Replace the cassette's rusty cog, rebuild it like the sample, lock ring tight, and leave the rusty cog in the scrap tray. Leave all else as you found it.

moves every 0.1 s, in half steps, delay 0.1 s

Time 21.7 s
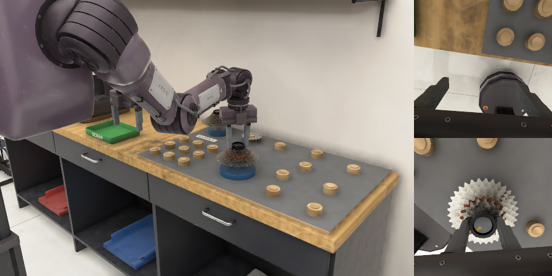C521 R522618540500600500599500517044e479565461 L428612574500600500578500438110e362513555

R499498496500412500500
R499498496500400500500
R499498496500398500500
R499498496500398500500
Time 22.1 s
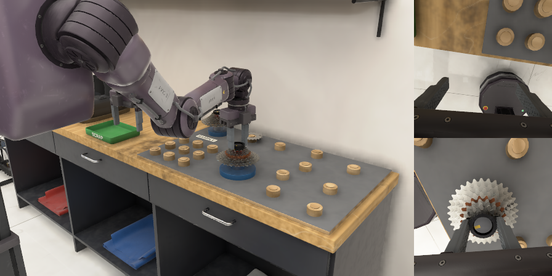C521 R522618540500600500562500579044e479567459 L428612574500600500578500438110e362513555

R499498496500400500500
R501498496500400500500
R501498496500398500500
R501498496500398500500e520480509
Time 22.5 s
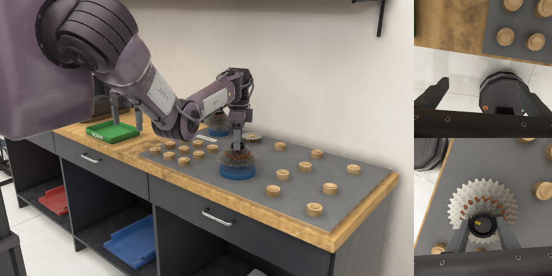C521 R522618540500600500498500600044e480567458 L428612574500600500578500438110e362513555

R501498496500398500500
R500498498500398500500
R500498498500400498500
R500498498500400498500
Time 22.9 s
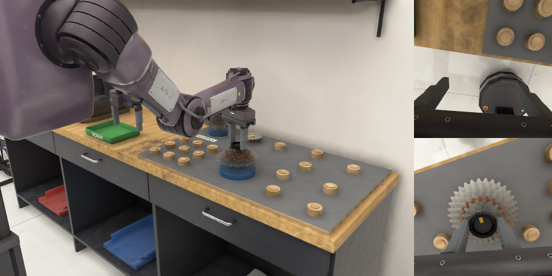C521 R522618539500600500421500561044e484563460 L428612574500600500578500438110e362513555

R500498498498398500500
R499498498500398498500
R499498498500398498500
R499498498500398498500
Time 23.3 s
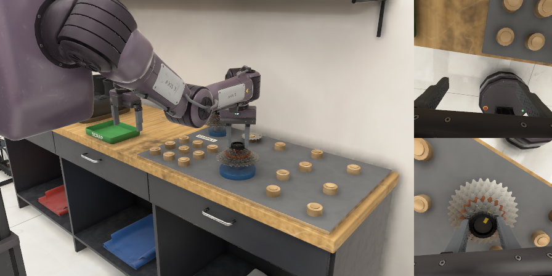C521 R522618539500600500401500486044e489557462 L428612574500600500578500438110e362513555

R499498498500398498500
R499498498500398498500
R499498498500400498500
R499498498500400498500
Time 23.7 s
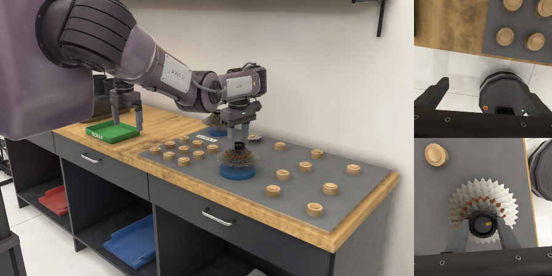C521 R522618539500600500440500420044e494550464 L428612574500600500578500438110e362513555

R499498498500398500500
R499498498500398500500
R499498498502398500500
R499498498500398500500
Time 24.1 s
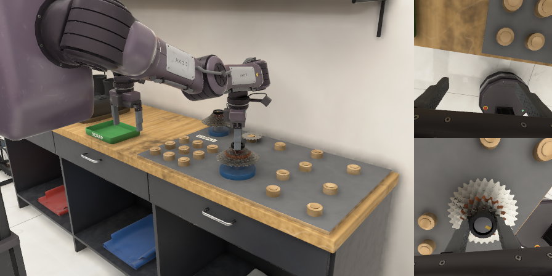C521 R522618540500600500506500400044e496544466 L428612573500600500578500438110e362513555

R499498496500406500510
R499498496502444500500
R499498496500482500500
hold
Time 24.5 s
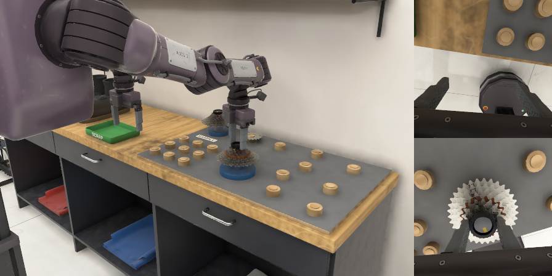C521 R522618540500600500558500418051e496541467 L428612574500600500578500438110e362513555

hold
R497498495
R498498493502508499500
R498498493502544499500
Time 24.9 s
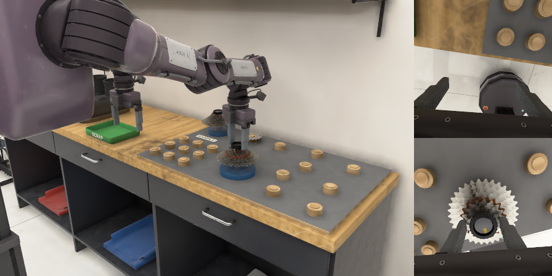C521 R522618540500600500556500417054e496542466 L428612574500600500578500438110e362513555

R499498494500586500500
R497498495500604502500
R497498495500606500500
R499498496500604500500e491522494
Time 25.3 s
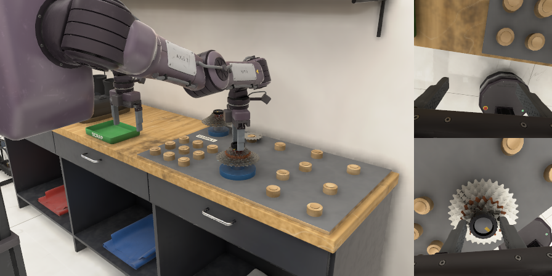C521 R522618540500600500496500400054e496545465 L428612574500600500578500438110e362513555

R497498495502604500500
R498498493502606500500
R499496494500606500500
R497498495500606500500
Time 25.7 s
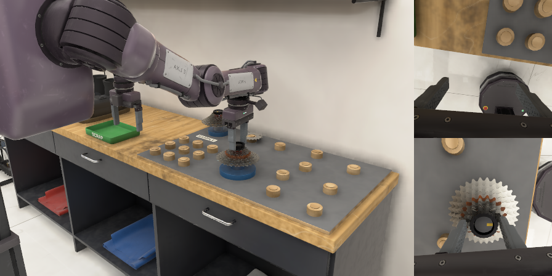C521 R523618540500600500424500435054e493552463 L428612574500600500578500438110e362513555

R497498497500604500500
R497498495500604500500
R499498496500604500500
R499498496500604500500
